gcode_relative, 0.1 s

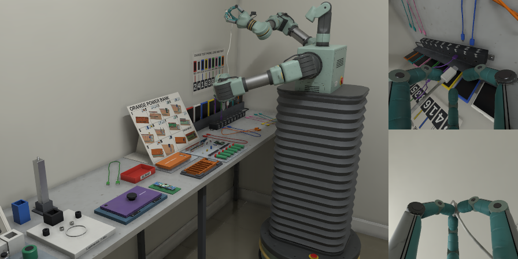R 564 -22 694, 91 0 42, 42 0 -91, 10, tips 0 -6 132, 14 8 132, -14 8 132. L 567 -15 171, 30 -65 -70, -28 64 -72, 36, tips 0 26 132, 23 -13 132, -22 -13 132. Base. Camera -462 1926 679, 52 -81 -29, -84 -54 0

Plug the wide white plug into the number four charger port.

T1 G91 G1 X0.0 Y0.0 Z0.0 A0.0 B0.0 C0.0 S0.0
T2 G91 G1 X0.0 Y0.0 Z0.0 A0.0 B0.0 C0.0 S36.4
